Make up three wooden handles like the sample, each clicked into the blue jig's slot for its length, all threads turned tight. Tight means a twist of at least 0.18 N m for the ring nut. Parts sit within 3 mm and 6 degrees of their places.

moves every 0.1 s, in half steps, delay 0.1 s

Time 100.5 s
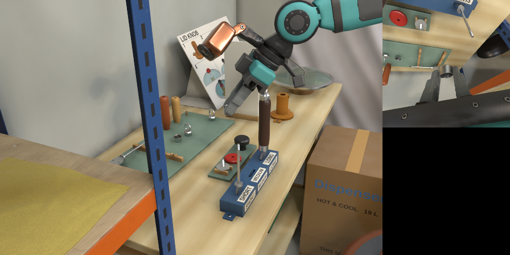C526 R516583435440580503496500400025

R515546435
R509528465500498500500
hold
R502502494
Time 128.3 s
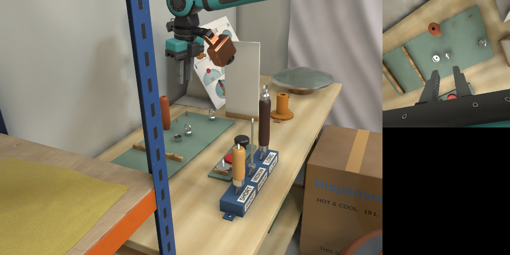C526 R489593512493600505573501569026

R505634497491506489500
R505614497
R505576497497502497500
hold
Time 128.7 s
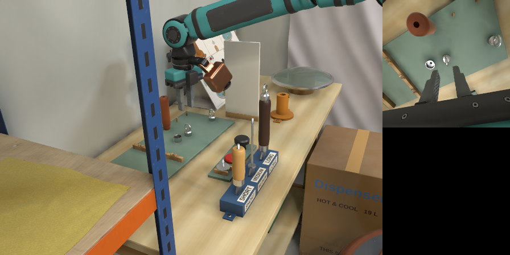C526 R489614512499600501575500566026

hold
R502502501
hold
hold
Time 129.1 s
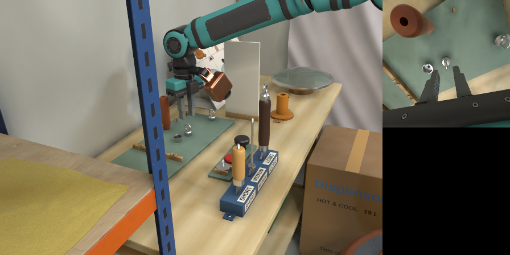C526 R489617511500600500575500566026

R502516501
R502534501498500499500
R502550501
R502552501498502499500
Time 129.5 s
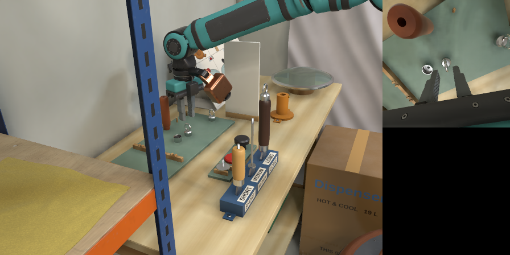C526 R489620512500600500575500566026

R502544501
R503536499
hold
R503512499
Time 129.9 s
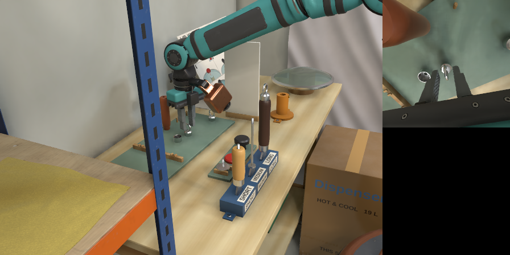C526 R489627512500600499576500565026

hold
R502498501500500500474
hold
hold
